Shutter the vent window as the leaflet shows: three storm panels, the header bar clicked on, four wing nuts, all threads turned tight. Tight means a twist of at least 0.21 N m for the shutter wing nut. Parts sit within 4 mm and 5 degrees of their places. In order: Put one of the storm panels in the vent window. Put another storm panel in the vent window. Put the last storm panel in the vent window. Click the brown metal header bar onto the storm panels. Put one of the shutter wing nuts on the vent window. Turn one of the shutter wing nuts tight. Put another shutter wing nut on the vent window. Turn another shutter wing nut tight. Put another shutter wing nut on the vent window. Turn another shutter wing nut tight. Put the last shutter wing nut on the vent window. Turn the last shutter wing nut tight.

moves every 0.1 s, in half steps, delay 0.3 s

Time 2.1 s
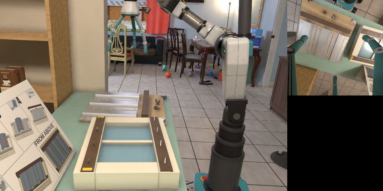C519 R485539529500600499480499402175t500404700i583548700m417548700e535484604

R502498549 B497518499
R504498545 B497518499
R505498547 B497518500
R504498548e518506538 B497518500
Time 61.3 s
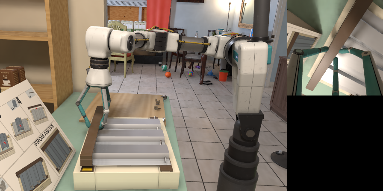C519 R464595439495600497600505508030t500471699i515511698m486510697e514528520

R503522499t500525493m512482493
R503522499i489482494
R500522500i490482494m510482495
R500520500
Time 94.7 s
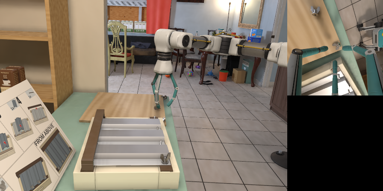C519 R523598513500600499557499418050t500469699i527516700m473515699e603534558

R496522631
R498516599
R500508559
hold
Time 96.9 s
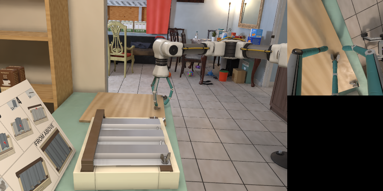C519 R523611549500600500554500416049t500469699i527516700m473515699e614539566

R489514473
R489516473502506501500t500502500i498499500
R490510475502534501500t500506499i491495498m509495498
R490506475500568500500t500507499i490494498m510495498
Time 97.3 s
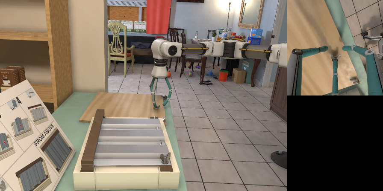C519 R521612545500600500554500416050t500469699i527516700m472516699e612540564

R490500475500602500500t500507498i490494497m511494497e484504487
R489498476500622500500t500497501i505503501m496502501e484504487
R491498477500626500500e488502490
R493498481500616500500m493504502e489506491
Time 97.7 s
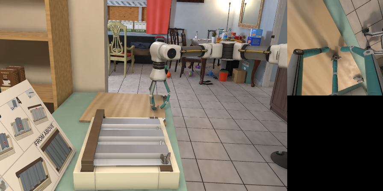C519 R520614541500600500537500407033t500475698i519511698m480511698e609541563

R494498487500582500500e493502493
R498496492500548500500
hold
R501496496
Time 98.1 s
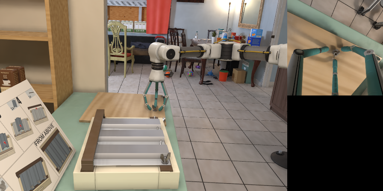C519 R518614538500600500476500403044t500472699i524514699m475514699e608541561

hold
hold
hold
R503498499
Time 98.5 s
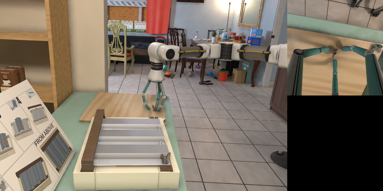C519 R518614538500600500462500407044t500471699i525514699m475514699e607541561

hold
R504500501t500503500i498499500m502499500
Rt500508500i493496500m507496500
Rt500512500i490494500m510495500
Rt500512500i490494500m510495500
Rt500506500i491495500m510495500
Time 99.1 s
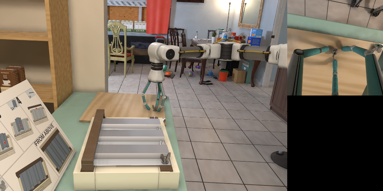C519 R518614538500600500462500407038t500475699i522513699m477513699e607541561

Rt500505500i496498500m503498500
Rt500503500i497498500m503498500
Rt500505499i496498499m503498499
Rt500508497i491494497m509494497
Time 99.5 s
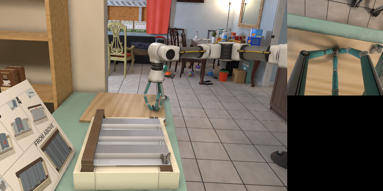C519 R518615538500600500462500407013t500486700i511507699m489507699e608541561

Rt500511496i487492495m512492495
hold
Rt500511496i488491494m511493495
Rm511494496
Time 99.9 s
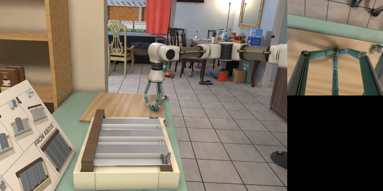C519 R518615538500600500462500407009t500489699i509506699m491506699e608541561

Rt500509497i491491496m508495497
Rt500507498i493492497m506496498
hold
hold
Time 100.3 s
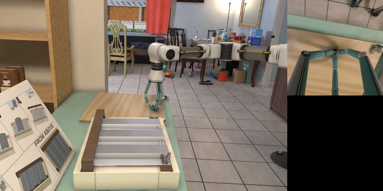C519 R518615538500600500462500407008t500489699i509506699m492505698e608541561

Rm506496498
hold
R503496499
hold
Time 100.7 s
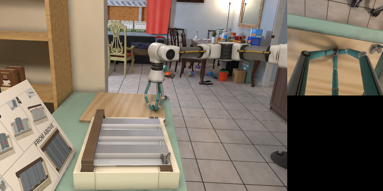C519 R518615538500600500462500407009t500489699i509506699m491505699e608541561

hold
R502488494500496500500
R503476485500492500500
R503458459502476501500i493491497
R503440430502460501500
R503428397500440500500
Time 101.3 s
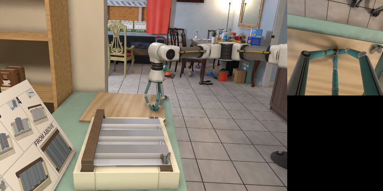C519 R518614538500600500463500407009t500489699i509506699m491505699e608541561

R503418375500426500500
R504414359501416498500e454464458
R503414352501412498500i492491496e448460452
R505416350501412498500
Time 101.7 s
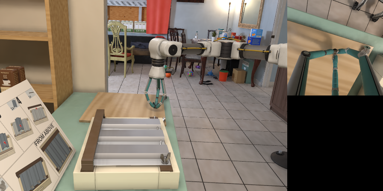C519 R518606528500600500483500401009t500489699i510505699m492505699e604537559

R506422349500412500500t500509497i491491495m506496497
R505436346500412500500
R506452341498412499500i491490495m507495497
R504472336498412499500t500510497e439486417
